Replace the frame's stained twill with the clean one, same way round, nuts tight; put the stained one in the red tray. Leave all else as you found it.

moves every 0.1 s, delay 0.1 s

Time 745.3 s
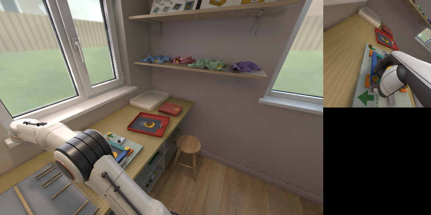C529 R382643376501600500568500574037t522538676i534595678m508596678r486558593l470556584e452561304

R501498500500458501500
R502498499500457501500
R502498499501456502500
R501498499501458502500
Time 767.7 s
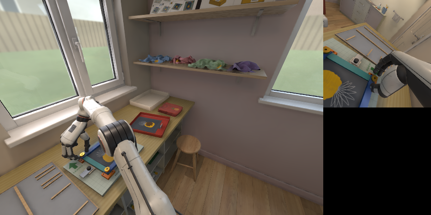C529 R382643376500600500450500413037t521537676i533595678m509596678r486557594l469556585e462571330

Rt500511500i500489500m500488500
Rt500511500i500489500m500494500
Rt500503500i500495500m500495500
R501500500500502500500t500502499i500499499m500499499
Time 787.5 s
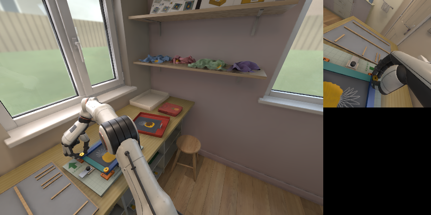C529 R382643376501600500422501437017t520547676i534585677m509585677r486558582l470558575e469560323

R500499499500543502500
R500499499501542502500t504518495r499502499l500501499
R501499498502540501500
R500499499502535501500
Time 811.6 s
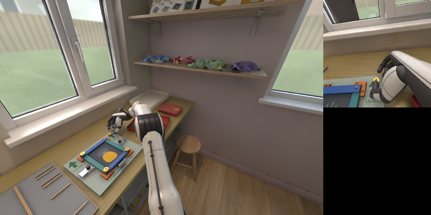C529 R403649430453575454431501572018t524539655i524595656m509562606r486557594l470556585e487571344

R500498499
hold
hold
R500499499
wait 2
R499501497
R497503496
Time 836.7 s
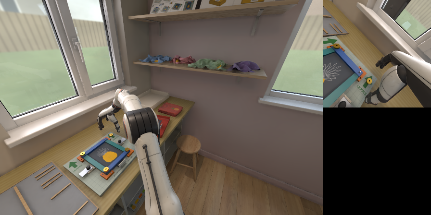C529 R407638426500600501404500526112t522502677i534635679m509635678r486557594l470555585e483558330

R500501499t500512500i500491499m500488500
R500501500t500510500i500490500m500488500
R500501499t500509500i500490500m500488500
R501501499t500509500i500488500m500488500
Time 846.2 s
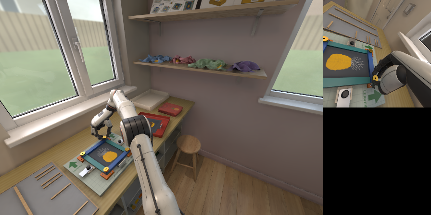C529 R403642411500600500410500456017t520548676i534585678m508586677r485561579l469560572e477568337

R501498498501535500500
R501498498501537500500
R501498499501538500500
R501498499502536501500
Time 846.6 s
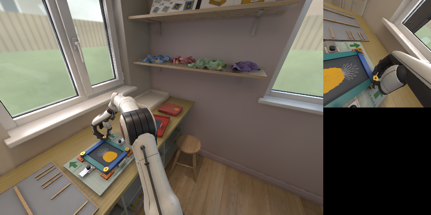C529 R402642411501600499400501501017t520548676i534585678m508586678r485561579l469560572e482556327

R501498499502531501500
R501498499502526500500
R501498499502524499500
R501498499501524499500
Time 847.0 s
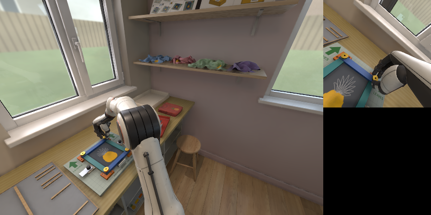C529 R402642411500600499412500547017t520548676i534585678m508586678r485561579l469560572e484548316

R501498499501516500500
hold
R501498500501501500500
hold
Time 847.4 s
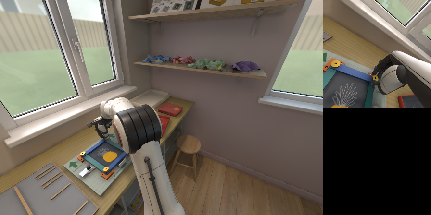C529 R402642411500600500425500566017t520548676i534585678m508586678r485561579l469560572e485546311

Rt502509498i499494498m500493497
R501499499501506500500t502513497i499492498m500492496
R500499499500513500500t502513496m500491496
R500499499500517500500t501514496
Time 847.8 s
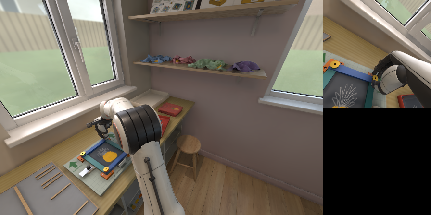C529 R402642411500600500430500571016t521548676i534585678m509586677r485561579l469560572e484545310

R500499499500520499500i498492497
R500499498501521499500
R500499499501521499500
R500499499500522499500
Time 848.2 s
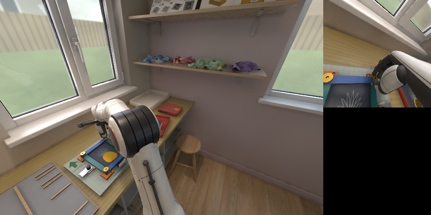C529 R402642411500600500454500589016t521548676i534585678m509585677r485561579l469560572e483545307

R500500499500525499500
R501499499501527499500
R501499499501530499500
R501500500500536499500
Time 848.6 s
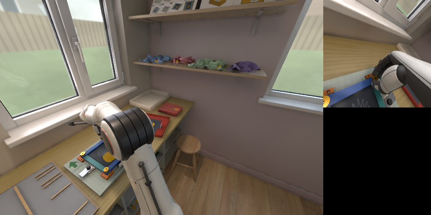C529 R402642411499600500491500600016t521548676i534585678m509585677r485561579l469560572e477547307

R501499500500541499500
R501499499500543498500
R501500499500542498500
R501500499500539498500
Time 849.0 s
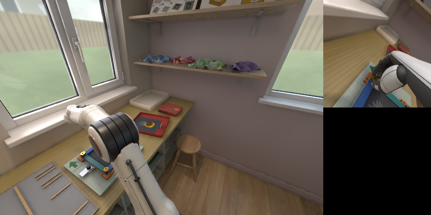C529 R402642411499600500550500586016t521548676i534585678m509585677r485561579l469560572e464557314

R501500499499536498500
R501500499499533499500
R501500499499522499500
hold
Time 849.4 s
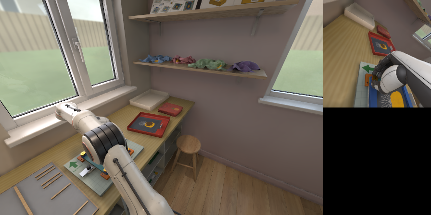C529 R402642411500600501584500554016t521548676i534585678m509585677r485561579l469560572e455569321

hold
R502499499499500500500
Rt501512497i499493498m500493497
Rt500505499i500497499m500497499
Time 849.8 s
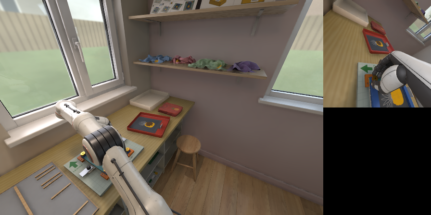C529 R402642411500600500588500547016t521548677i534585678m509585677r485561579l469560572e453572323

Rt500499500i500501500m500501500
hold
Rt500499500i499502500m500502500
Rt500498500i500502500m500502500
Rt500495500i500505500m500505500r500500501l500500501
Rt500491499i500509500m500508500r500499502l500499502
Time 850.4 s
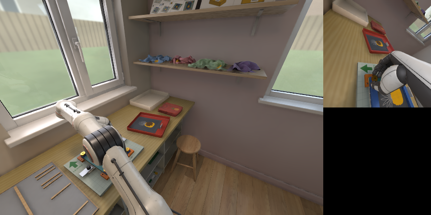C529 R402642411500600500588500547024t521544677i534588678m509588677r485561579l468560572e453572323

Rt500493499i500507500r500497509l501497507
Rt500496500r500498506l502495507
Rr501496506l501498507
Rr501498505
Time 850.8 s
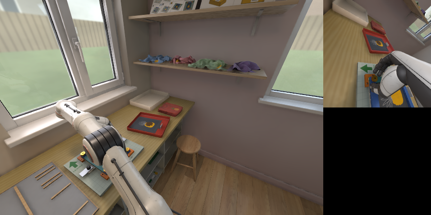C529 R402642411500600500588500547037t521537676i534595678m509595677r486558587l469556579e453572323

R501500499t500501500l500501504
R500500499500495500500r500500503
R500500499500489500500r499501502l501500502
R501499500501479500500r499501502l501499501
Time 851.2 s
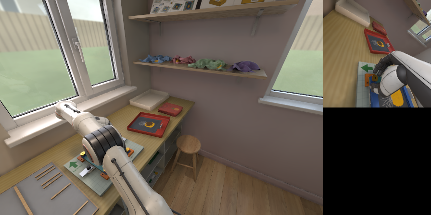C529 R402643411501600499584500554037t521537677i534595678m509595677r486556592l469556584e455570322

R501499499500469501500r500501502l501499501
R500498498500463501500
R501498499501461501500
R501498499501459501500
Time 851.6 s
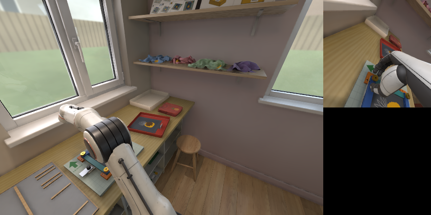C529 R402643411501600499552500585037t521537677i534595678m509595677r486557594l470555585e463558315

R501498499500458502500
R501498499500458502500
R502498500501462502500
R502497500501470502500
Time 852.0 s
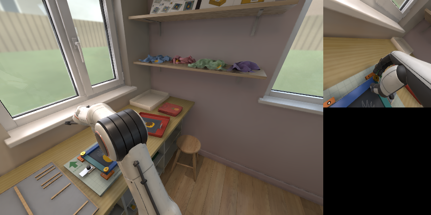C529 R402643410502600500491501600037t521537677i534595678m509595677r486557594l470555585e476548308

R502497500500476502500
R501498500500478501500
R501498501500479501500
R502499501500479501500
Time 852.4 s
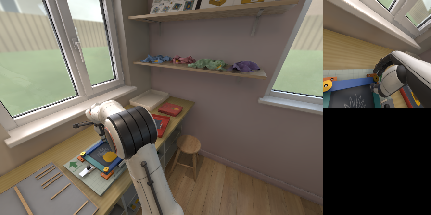C529 R402643410501600500452501588037t521537677i534595678m509595677r486557594l470555585e482545308

R502499501500479501500
R502499501500480501500
R501499500499480501500
R501499500499480501500
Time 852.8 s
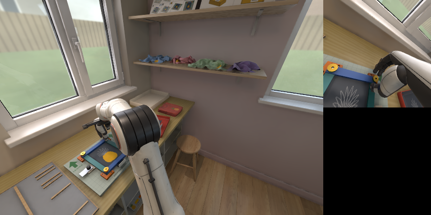C529 R402643410501600500427501568037t521537677i534595678m509595677r486557594l470555585e484546311

R501498501499478501500
R501499500499475502500
R501499500499474502500
R501499500499473501500
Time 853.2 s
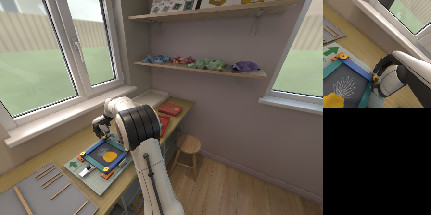C529 R402643410500600501409500542037t521537677i534595678m509595677r486557594l470555585e484548315

R500499500499467501500
R500500500499462501500
R501500500499461500500
R501499500499463500500
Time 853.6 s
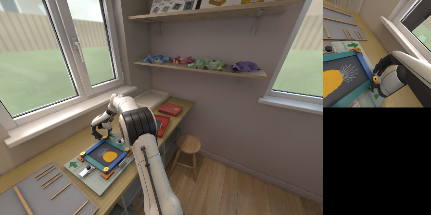C529 R402643411500600501400500492037t521537677i534595678m509595677r486557594l470555585e481556326

R501499500498464500500
R501500499498475500500
R501501499498490500500
hold
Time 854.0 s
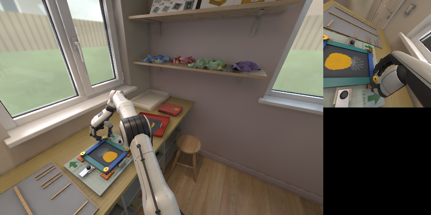C529 R402643410499600501413500450037t521537677i534595678m509595677r486557594l470555585e476571339

hold
Rt500501500
Rt500507500i500494500m500494500
Rt500512500i500489500m500489500
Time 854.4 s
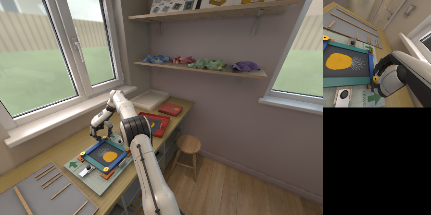C529 R402643410499600500413499450036t521538677i534595678m509595677r486557594l470555585e475572340

Rt500512500i500488500m500489500
Rt500501499i499500500m500501500
Rt501504498i499502499m500501499r500501497l500501497
Rt502510496i499499498m500498497r500500496l501500496
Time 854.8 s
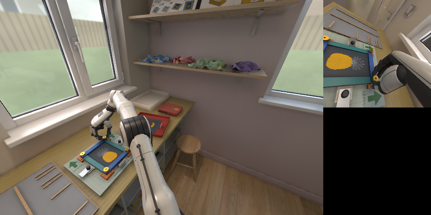C529 R402643411499600500413499450021t521546676i533588678m509589678r486557593l470556584e475572340

Rt502513496i499496498m499495497r500500496l501501496
Rt501509497i500497499m500497498r500500496l501501496
Rt501510497m500497499r499500496l501501496
Rt501512496i500496499m500496499r499500496
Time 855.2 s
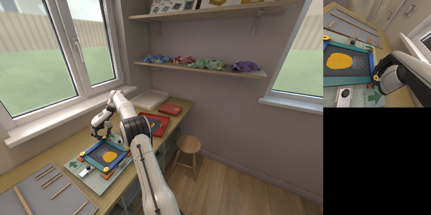C529 R402643411499600500413499450018t522548675i533587677m509587676r486557587l470557579e475572340

Ri499496499r500501496l500501497
Rt501514496i499494499m499494498r500501496l500501497
R500498499500510500500r500501496l500501497
R500498499500524500500m500494498l500501497
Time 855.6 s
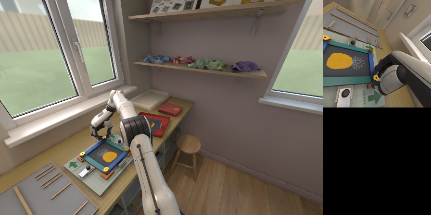C529 R402643411500600500410499456016t521549675i533586677m508587676r486558582l470558575e476570339

R500498499501533500500t501515496i499494498m500494498r499502498
R500498499501537500500r499502498l500501498
R500498499501539500500i499493498
R500498499502538500500i499494498r500502499
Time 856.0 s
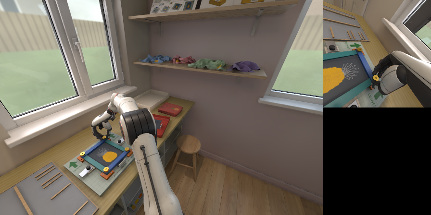C529 R402643411500600498400501508016t521548676i533586677m509586677r486560580l469559572e482555325

R500498499502533501500
R500498499502528500500
R501498500502526500500
R500498500502525500500
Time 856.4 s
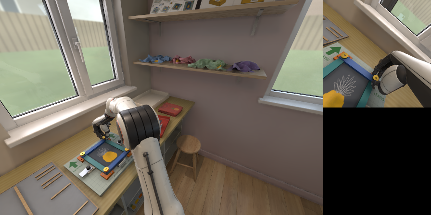C529 R402643410500600499412500547016t521549676i533586677m509586677r486561580l469559572e484549317

R500498500502523499500
R500498499501521499500
R500498499501521500500
R500498499501521499500
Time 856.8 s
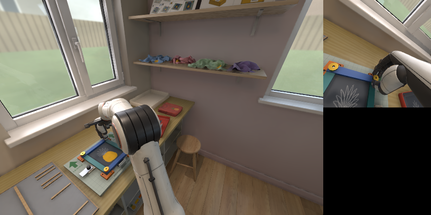C529 R402643410499600499436500577016t521549676i533586677m508587677r486561580l469559572e484545309

R500498499501520499500
R500498499501521499500
R500498499501522499500
R500498500501523499500
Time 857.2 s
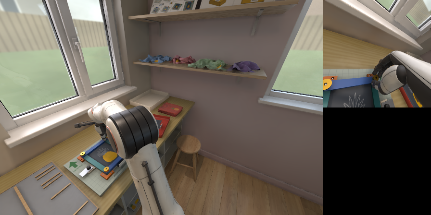C529 R402643410499600500461500592016t521549676i533586677m508587677r486561580l469559572e482545307

R500498500500523499500
R500498500500528499500
R501498500501537498500
R501498500501543498500
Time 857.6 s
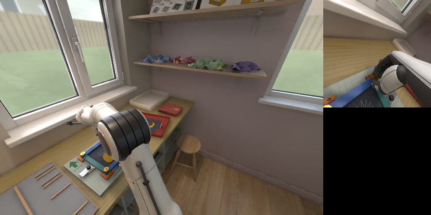C529 R402643410499600499500501600016t521549676i533586677m508587677r486561580l469559572e478547307

R500498501500544498500
R501498501500542498500
R501499500500539499500
R501499500500536499500
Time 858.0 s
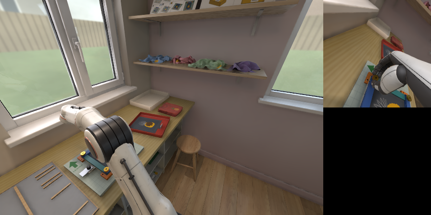C529 R402643411499600501561500579016t521549676i533586677m509587677r486561580l469559572e465556314

R502498500499534498500
R501499499499525499500i499492498m500492498
R501500499499511499500
hold
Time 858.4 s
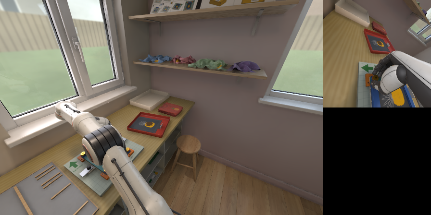C529 R402643411500600500588500547016t521549676i534586677m509586678r486561580l469559572e453572323

Rt502513496i498494498m500494497
Rt502511497i499495499m500495498
Rt500505499i499498499m500498499
Rt499500500i501500500m500500501
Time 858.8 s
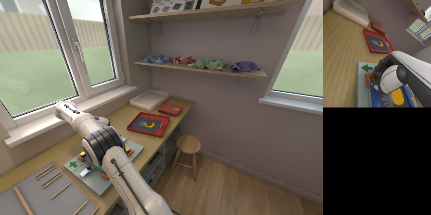C529 R402643411501600500588499547018t522547676i534586677m509587678r486561580l469559572e453573323

Rt499499500i500501500m500501500
Rt499499500i500501500m500502500
Rt500499500i500502500m500502500
Rt500497500i500503500m500503500
Rt500492500i500507500m500507500r500498506l500499502
Rt500492500r500498505l501497508
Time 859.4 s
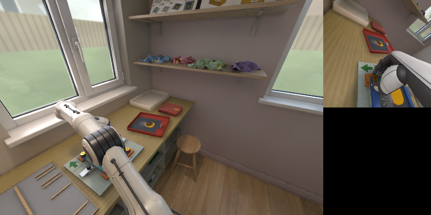C529 R402643411501600500588499547024t521544676i534589678m509590678r486561580l469559572e453573323

Rr500496506l501498506
Ri500502500r500498507l502497505
Rr500499506l501498504
Rr500501505l501498504
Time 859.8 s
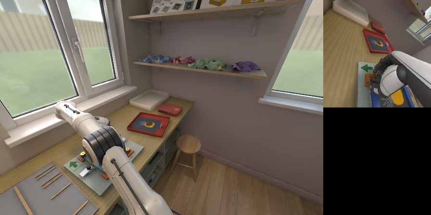C529 R402643411501600500588499547036t521538676i534595678m509595678r486557589l470556579e453573323

R501499499500497501500r500500503
R501499499500491501500r500500503l500500502
R502498500500481500500l500501502
R501498500500471500500
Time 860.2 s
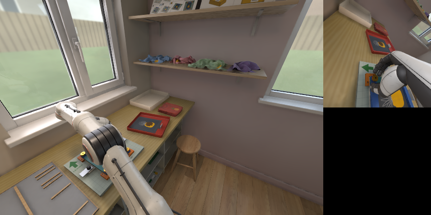C529 R402643411501600499580500560037t521537676i534595678m509595678r486557594l470555584e456567320

R501498499500464501500
R501498498501461501500
R501498499501459501500
R501498499500458501500
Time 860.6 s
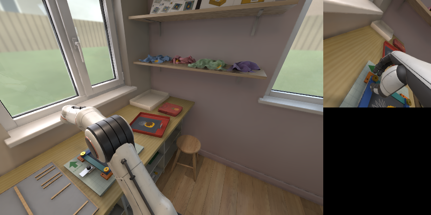C529 R402643411501600500541500591037t521537676i534595678m509595678r486557594l470555585e465555313

R501498499500459502500
R501498500501461502500
R502498500501468502500
R502498500500475502500
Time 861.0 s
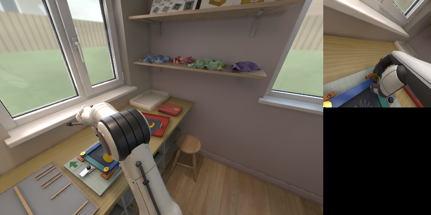C529 R402643410501600500477500597037t521537676i534595678m509595678r486557594l470555585e479546307

R502498500500478502500
R502498501500478501500
R502499501500479501500
R501499501500480501500
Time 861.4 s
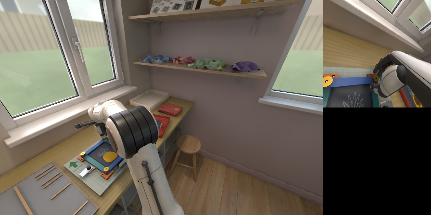C529 R402643410501600500449500586037t521537676i534595678m509595678r486557594l470555585e482545307

R502499500500480501500
R501499500500479501500
R501499501499479501500
R501499501499478501500
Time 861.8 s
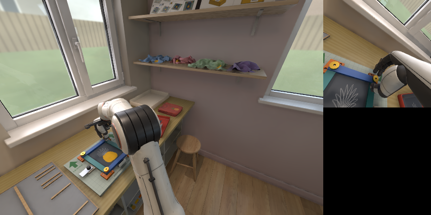C529 R402643411501600501423500563037t521537676i534595678m509595678r486557594l470555585e484546312

R501499500499476501500
R501499500499474501500
R500499500499473501500
R501499500499469501500
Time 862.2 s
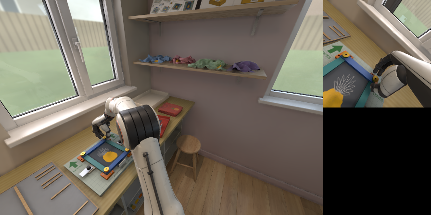C529 R402643411501600501404500529037t521537676i534595678m509595678r486557594l470555585e483550319

R501499500499463501500
R501500500499461501500
R500500500498462500500
R501500500498464500500
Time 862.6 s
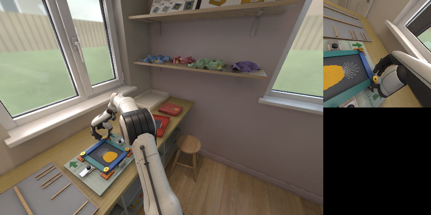C529 R402643411500600502404500474037t521537676i534595678m509595678r486557594l470555585e479562333

R501500500498472500500
R501500499498487500500
hold
hold
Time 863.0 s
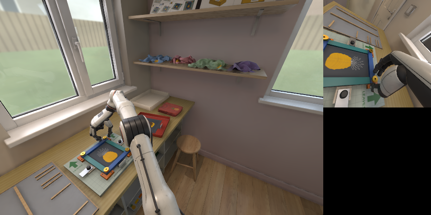C529 R402643410499600500413499450037t521537676i534595678m509595678r486557594l470555585e476572340

hold
Rt500505500i500496500m500494500
Rt500510500i500490500m500489500
Rt500511500i500489500m500488500
